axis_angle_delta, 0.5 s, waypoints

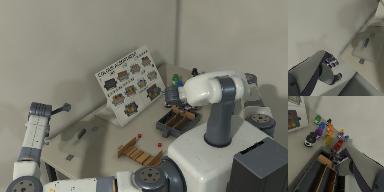R 586 -326 841, 7 -17 -98, 33 -93 18, 0, tips 15 41 124, 25 52 125, 7 52 125, -10 40 61, -21 39 55. L 616 370 971, 0 0 -100, -100 0 0, 30, tips 15 -24 124, 21 -69 126, 4 -69 125, -12 -70 122, -28 -72 109. Base. Camera -460 574 1833, 71 -45 -55, -54 -84 -2

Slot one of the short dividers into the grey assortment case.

right position: 0.0 0.0 -1.4; rotation: 0.49 0.78 0.39 0.1; thumb: 0.6 4.0 -2.5; index: -0.7 -2.0 -1.1; middle: -0.2 -2.1 -1.3; ring: 0.0 0.0 0.1; little: 0.0 0.0 0.1
left position: 0.0 0.0 0.0; thumb: 0.0 0.0 0.0; index: 0.0 0.0 0.0; middle: 0.0 0.1 0.0; ring: 0.0 0.0 0.0; little: 0.0 0.0 0.0
base: 0.0 -0.1 0.0
